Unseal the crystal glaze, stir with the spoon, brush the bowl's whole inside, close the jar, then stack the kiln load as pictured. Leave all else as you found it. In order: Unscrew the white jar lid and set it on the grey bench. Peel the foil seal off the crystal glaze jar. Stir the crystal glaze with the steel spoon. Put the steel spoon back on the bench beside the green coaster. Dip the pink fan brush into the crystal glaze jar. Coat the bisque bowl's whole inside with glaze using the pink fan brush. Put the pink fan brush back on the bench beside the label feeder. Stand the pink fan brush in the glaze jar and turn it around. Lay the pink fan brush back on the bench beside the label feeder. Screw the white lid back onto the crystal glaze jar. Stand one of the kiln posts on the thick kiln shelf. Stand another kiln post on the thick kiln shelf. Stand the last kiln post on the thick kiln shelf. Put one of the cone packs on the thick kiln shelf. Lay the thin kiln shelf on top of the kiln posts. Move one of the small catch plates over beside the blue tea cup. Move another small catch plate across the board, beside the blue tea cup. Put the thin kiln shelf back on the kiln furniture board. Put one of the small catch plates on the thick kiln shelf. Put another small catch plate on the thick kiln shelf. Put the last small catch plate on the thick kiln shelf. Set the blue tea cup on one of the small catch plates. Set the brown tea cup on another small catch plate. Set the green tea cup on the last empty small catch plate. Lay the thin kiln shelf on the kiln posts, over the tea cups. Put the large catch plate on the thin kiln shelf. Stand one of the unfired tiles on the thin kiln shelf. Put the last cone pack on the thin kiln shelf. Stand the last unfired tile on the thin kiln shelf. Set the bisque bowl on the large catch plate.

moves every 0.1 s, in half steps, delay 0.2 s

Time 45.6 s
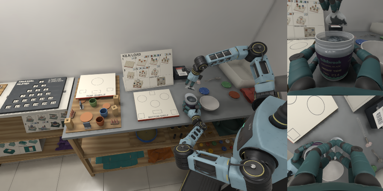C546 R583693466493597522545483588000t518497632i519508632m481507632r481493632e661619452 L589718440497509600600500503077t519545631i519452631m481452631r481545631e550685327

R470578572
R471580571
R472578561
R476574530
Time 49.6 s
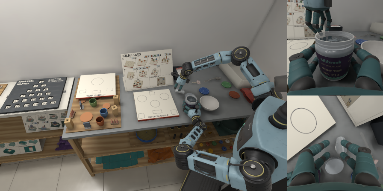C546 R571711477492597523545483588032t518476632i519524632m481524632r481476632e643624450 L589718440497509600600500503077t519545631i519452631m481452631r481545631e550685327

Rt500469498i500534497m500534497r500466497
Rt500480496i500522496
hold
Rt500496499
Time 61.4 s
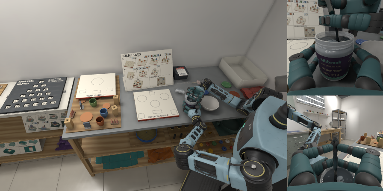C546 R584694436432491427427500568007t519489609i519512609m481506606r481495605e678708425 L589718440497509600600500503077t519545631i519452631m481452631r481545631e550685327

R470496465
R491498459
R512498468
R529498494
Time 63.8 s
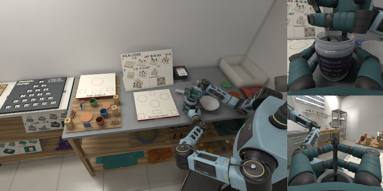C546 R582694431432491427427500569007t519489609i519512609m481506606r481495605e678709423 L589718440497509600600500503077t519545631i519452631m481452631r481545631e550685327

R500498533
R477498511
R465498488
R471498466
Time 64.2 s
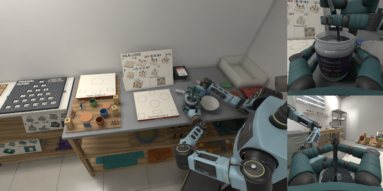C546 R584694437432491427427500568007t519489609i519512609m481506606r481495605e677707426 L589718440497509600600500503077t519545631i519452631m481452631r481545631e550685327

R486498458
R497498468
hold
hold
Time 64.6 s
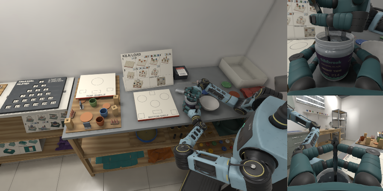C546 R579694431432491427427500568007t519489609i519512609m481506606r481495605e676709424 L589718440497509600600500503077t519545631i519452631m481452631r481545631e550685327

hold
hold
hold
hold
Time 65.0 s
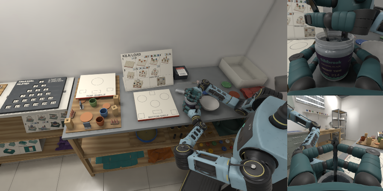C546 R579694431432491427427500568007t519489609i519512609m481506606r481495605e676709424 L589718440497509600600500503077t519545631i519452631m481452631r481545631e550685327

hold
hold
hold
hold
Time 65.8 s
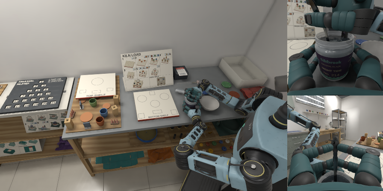C546 R579694431432491427427500568007t519489609i519512609m481506606r481495605e676709424 L589718440497509600600500503077t519545631i519452631m481452631r481545631e550685327

hold
hold
hold
hold
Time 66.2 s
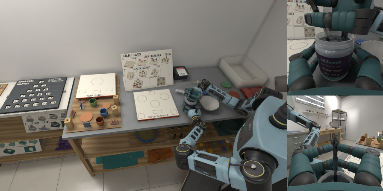C546 R579694431432491427427500568007t519489609i519512609m481506606r481495605e676709424 L589718440497509600600500503077t519545631i519452631m481452631r481545631e550685327

hold
hold
hold
hold
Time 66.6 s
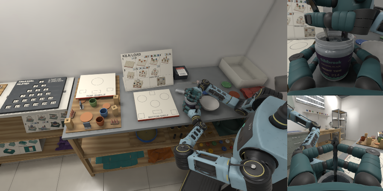C546 R579694431432491427427500568007t519489609i519512609m481506606r481495605e676709424 L589718440497509600600500503077t519545631i519452631m481452631r481545631e550685327

Rt500507495i500487489m500495496
hold
hold
R510498498
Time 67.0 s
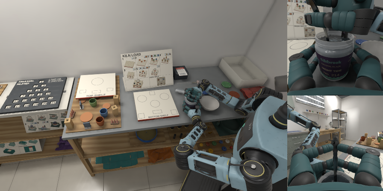C546 R579694431432491427427500568007t519489609i519512609m481506606r481495605e676709424 L589718440497509600600500503077t519545631i519452631m481452631r481545631e550685327

R526498501
R533498514
R531500528
R513500533
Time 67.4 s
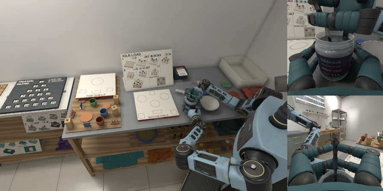C546 R583694432432491427427500569007t519489609i519512609m481506606r481495605e679708423 L589718440497509600600500503077t519545631i519452631m481452631r481545631e550685327

R492498527
R473498506
R465498482
R474498466
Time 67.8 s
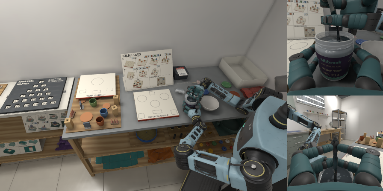C546 R583694437432491427427500568007t519489609i519512609m481506606r481495605e677707426 L589718440497509600600500503077t519545631i519452631m481452631r481545631e550685327

R491498459
R513498471
R532498491
R535498515
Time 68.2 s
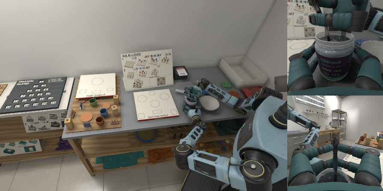C546 R579694432432491427427500568007t519489609i519512609m481506606r481495605e677709424 L589718440497509600600500503077t519545631i519452631m481452631r481545631e550685327

R527500532
R505500534
R483498519
R469498496
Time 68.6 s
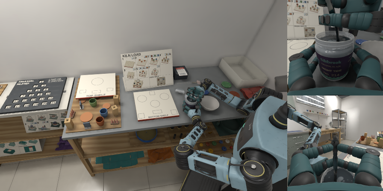C546 R585694436432491427427500568007t519489609i519512609m481506606r481495605e679707425 L589718440497509600600500503077t519545631i519452631m481452631r481545631e550685327

R466498472
R481498461
R501498463
R522498479
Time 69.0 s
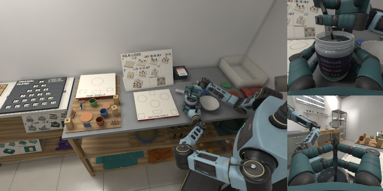C546 R580694434432491427427500568007t519489609i519512609m481506606r481495605e675708425 L589718440497509600600500503077t519545631i519452631m481452631r481545631e550685327

R536498502
R531498522
R517500534
R496498529
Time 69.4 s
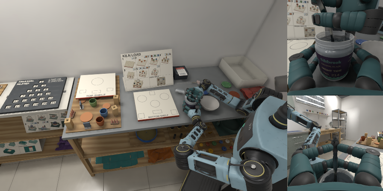C546 R583694432432491427427500569007t519489609i519512609m481506606r481495605e679708424 L589718440497509600600500503077t519545631i519452631m481452631r481545631e550685327

R475498513
R468498488
R468498466
R488498460
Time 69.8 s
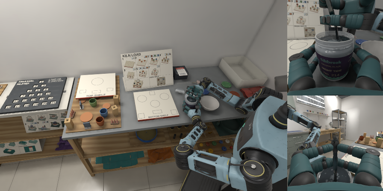C546 R582694437432491427427500568007t519489609i519512609m481506606r481495605e676707426 L589718440497509600600500503077t519545631i519452631m481452631r481545631e550685327

R509498465
R528498487
R536498514
R527500530
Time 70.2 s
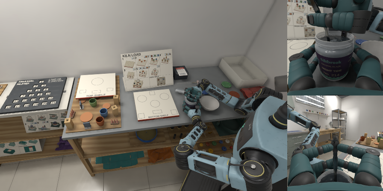C546 R580694431432491427427500568007t519489609i519512609m481506606r481495605e678709423 L589718440497509600600500503077t519545631i519452631m481452631r481545631e550685327

R509500535
R488498522
R470498500
R468498479
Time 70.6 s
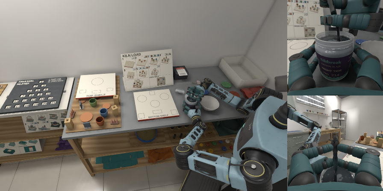C546 R584694437432491427427500568007t519489609i519512609m481506606r481495605e678707426 L589718440497509600600500503077t519545631i519452631m481452631r481545631e550685327

R475498462
R496498462
R518498473
R532498497
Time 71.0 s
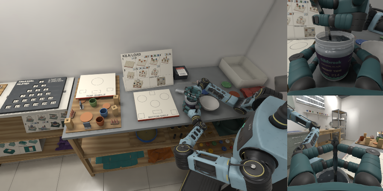C546 R579694433432491427427500568007t519489609i519512609m481506606r481495605e676708424 L589718440497509600600500503077t519545631i519452631m481452631r481545631e550685327

R535498521
R522498533
R500498533
R478498515
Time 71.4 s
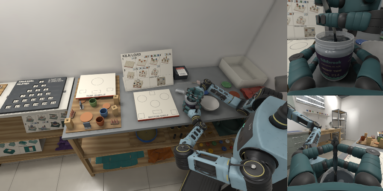C546 R585694435432491427427500569007t519489609i519512609m481506606r481495605e679708424 L589718440497509600600500503077t519545631i519452631m481452631r481545631e550685327

R465498491
R470498470
R484498458
R497498465
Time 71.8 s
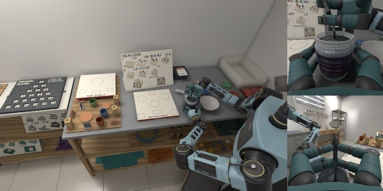C546 R580694436432491427427500568007t519489609i519512609m481506606r481495605e675708426 L589718440497509600600500503077t519545631i519452631m481452631r481545631e550685327

R500498479
hold
hold
hold
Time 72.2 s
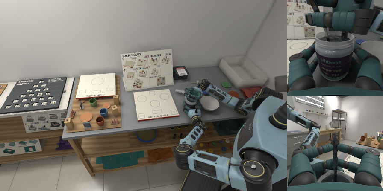C546 R579694431432491427427500568007t519489609i519512609m481506606r481495605e676709424 L589718440497509600600500503077t519545631i519452631m481452631r481545631e550685327

hold
hold
hold
hold
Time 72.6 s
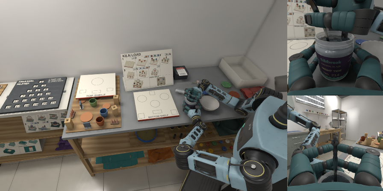C546 R579694431432491427427500568007t519489609i519512609m481506606r481495605e676709424 L589718440497509600600500503077t519545631i519452631m481452631r481545631e550685327

hold
hold
hold
hold
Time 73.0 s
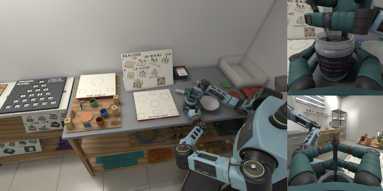C546 R579694431432491427427500568007t519489609i519512609m481506606r481495605e676709424 L589718440497509600600500503077t519545631i519452631m481452631r481545631e550685327

hold
hold
R517498499
R530498505
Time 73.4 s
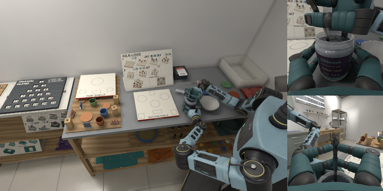C546 R579694431432491427427500568007t519489609i519512609m481506606r481495605e676709424 L589718440497509600600500503077t519545631i519452631m481452631r481545631e550685327

R534498519
R526500531
R505500531
R484498521
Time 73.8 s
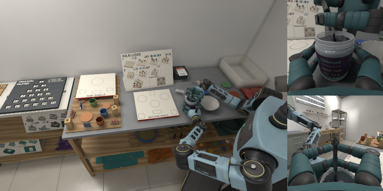C546 R584694433432491427427500568007t519489609i519512609m481506606r481495605e679708424 L589718440497509600600500503077t519545631i519452631m481452631r481545631e550685327

R469498496
R466498475
R481498461
R502498462
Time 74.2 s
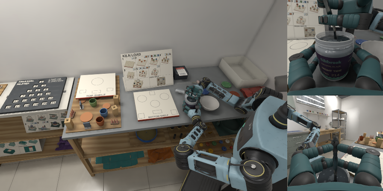C546 R581694436432491427427500568007t519489609i519512609m481506606r481495605e675708426 L589718440497509600600500503077t519545631i519452631m481452631r481545631e550685327

R522498479
R534498501
R531498525
R519500536
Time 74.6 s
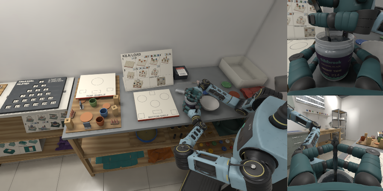C546 R581694431432491427427500568007t519489609i519512609m481506606r481495605e679708423 L589718440497509600600500503077t519545631i519452631m481452631r481545631e550685327

R496500529
R477498511
R467498486
R468498466
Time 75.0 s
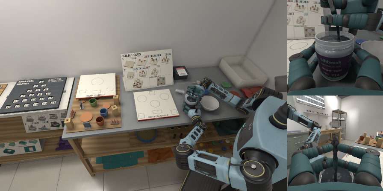C546 R583694437432491427427500568007t519489609i519512609m481506606r481495605e677707426 L589718440497509600600500503077t519545631i519452631m481452631r481545631e550685327

R488498460
R509498465
R529498488
R536498511
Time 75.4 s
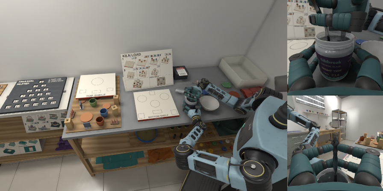C546 R579694432432491427427500568007t519489609i519512609m481506606r481495605e677709424 L589718440497509600600500503077t519545631i519452631m481452631r481545631e550685327

R527500530
R509500535
R487498523
R470498503
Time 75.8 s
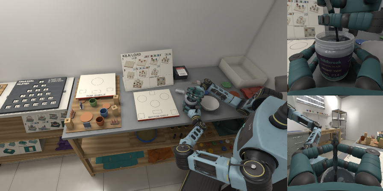C546 R585695435432491427427500569007t519489609i519512609m481506606r481495605e679708425 L589718440497509600600500503077t519545631i519452631m481452631r481545631e550685327

R466498478
R475498462
R496498462
R518498473
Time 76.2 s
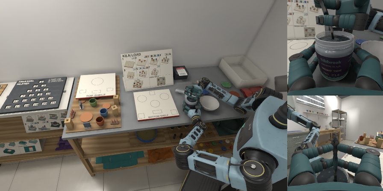C546 R580694435432491427427500568007t519489609i519512609m481506606r481495605e675708425 L589718440497509600600500503077t519545631i519452631m481452631r481545631e550685327

R532498497
R535498521
R522498533
R500498533
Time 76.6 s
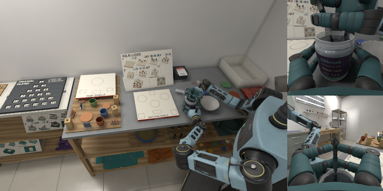C546 R583694432432491428427500569007t519489609i519512609m481506606r481495605e679708424 L589718440497509600600500503077t519545631i519452631m481452631r481545631e550685327

R480498514
R467498492
R470498470
R482498460
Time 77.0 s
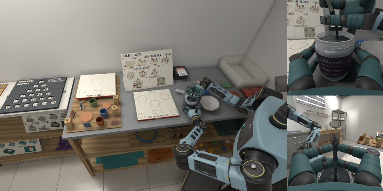C546 R581694437432491427427500568007t519489609i519512609m481506606r481495605e676707426 L589718440497509600600500503077t519545631i519452631m481452631r481545631e550685327

R507498466
R524498482
R534500507
R530500527
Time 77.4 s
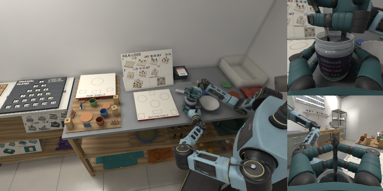C546 R580694431432491427427500568007t519489609i519512609m481506606r481495605e678708423 L589718440497509600600500503077t519545631i519452631m481452631r481545631e550685327

R513500533
R492498527
R473498506
R467498483
